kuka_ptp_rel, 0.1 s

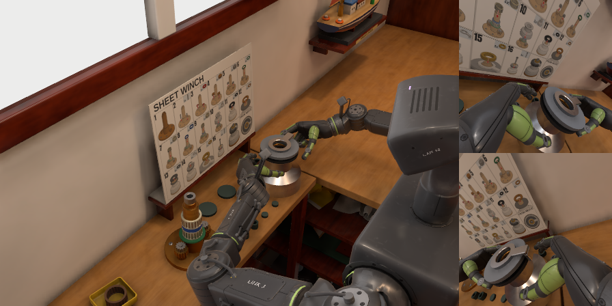R joints 10 70 -16 80 141 -46 -7, 493 -392 93, 12 89 -44, 99 -14 -3, 88, tips 15 -5 124, 24 98 126, 7 99 126, -10 41 66, -22 39 59. L joints 66 0 -88 74 21 -24 125, 508 -274 97, -11 -90 -43, -99 11 2, 88, tips 15 5 124, 24 -99 125, 6 -98 125, -10 -40 66, -22 -39 60. Torso joints 371. Base. Camera -53 669 979, 47 -64 -61, -81 -59 0

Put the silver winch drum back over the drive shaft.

R: GRIP(88.2)
L: PTP_REL {A1 -0.28, A2 -0.12, A3 0.13, A4 -0.50, A5 -0.09, A6 0.75, A7 -0.03}
L: GRIP(88.9)
